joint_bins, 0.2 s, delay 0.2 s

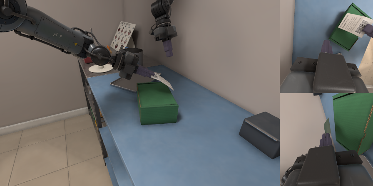R joints -30 14 -64 91 59 6 100, 202 -33 175, 90 10 -41, -41 -5 -91, 0. L joints 42 52 -94 121 -31 -42 64, 293 110 217, 22 -34 -92, -88 -48 -3, 0. Torso joints 743. Base. Camera 182 -647 425, -4 88 -48, 100 3 -2

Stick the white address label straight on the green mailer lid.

128 122 130 113 132 143 136 0 136 113 123 121 116 136 121 0 128 128 128 128
